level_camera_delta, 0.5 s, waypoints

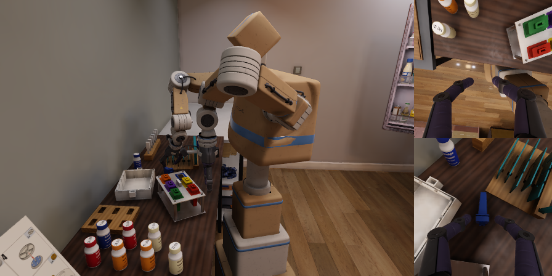R -192 597 1240, -27 85 45, 86 0 52, 43, tips 0 -30 146, 0 30 147. L -1 463 793, 0 100 0, -11 0 99, 34, tips 0 26 146, 0 -25 146. Base. Camera 683, 0 35 94, 100 1 0

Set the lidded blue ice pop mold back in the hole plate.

R502553499503500502501t500499500i500500500 L500500500500500500501t500500500i500501499 B500500500
